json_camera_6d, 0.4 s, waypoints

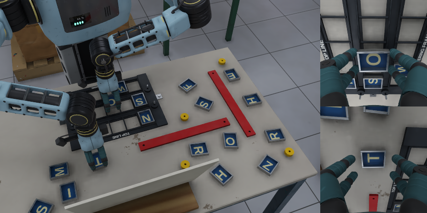R -199 145 973, 0 62 78, -37 -72 58, 65, tips 19 -41 131, 19 41 131, -19 41 131, -19 -41 131. L -173 -23 1107, 0 62 78, -32 -74 59, 55, tips 19 35 131, 19 -37 131, -19 -36 131, -19 35 131. Base. Camera 900, 0 -63 -78
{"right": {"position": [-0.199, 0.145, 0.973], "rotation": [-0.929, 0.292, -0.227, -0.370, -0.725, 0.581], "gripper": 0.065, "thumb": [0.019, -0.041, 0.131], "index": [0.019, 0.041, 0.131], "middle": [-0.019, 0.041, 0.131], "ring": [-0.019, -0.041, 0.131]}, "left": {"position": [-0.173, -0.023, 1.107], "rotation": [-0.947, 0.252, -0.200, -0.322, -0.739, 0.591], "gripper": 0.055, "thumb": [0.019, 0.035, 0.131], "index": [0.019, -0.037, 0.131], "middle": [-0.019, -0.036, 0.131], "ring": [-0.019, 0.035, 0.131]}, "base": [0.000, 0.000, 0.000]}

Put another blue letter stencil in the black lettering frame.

{"right": {"position": [-0.200, 0.166, 0.998], "rotation": [-0.929, 0.291, -0.228, -0.370, -0.725, 0.581], "gripper": 0.066, "thumb": [0.019, -0.041, 0.131], "index": [0.019, 0.042, 0.131], "middle": [-0.019, 0.042, 0.131], "ring": [-0.019, -0.041, 0.131]}, "left": {"position": [-0.173, -0.005, 1.128], "rotation": [-0.951, 0.241, -0.191, -0.308, -0.744, 0.594], "gripper": 0.040, "thumb": [0.019, 0.034, 0.131], "index": [0.019, -0.034, 0.131], "middle": [-0.019, -0.032, 0.131], "ring": [-0.019, 0.032, 0.131]}, "base": [0.000, 0.000, 0.000]}
